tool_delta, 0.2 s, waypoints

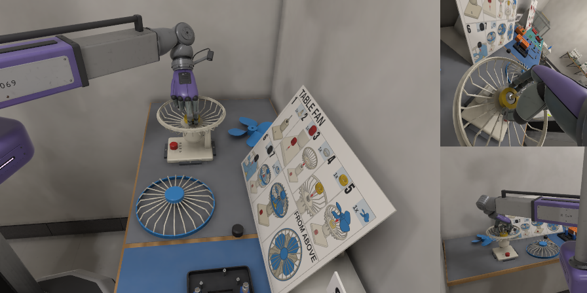R -81 461 750, 0 100 0, 16 0 -99, 44, tips 15 15 122, 24 74 123, 6 74 123, -8 29 64, -17 31 56. Camera 596, 1 61 79, 100 -1 0

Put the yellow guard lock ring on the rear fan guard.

R499501499501500449509t500496500i500507500m500507500r500500503l500501504
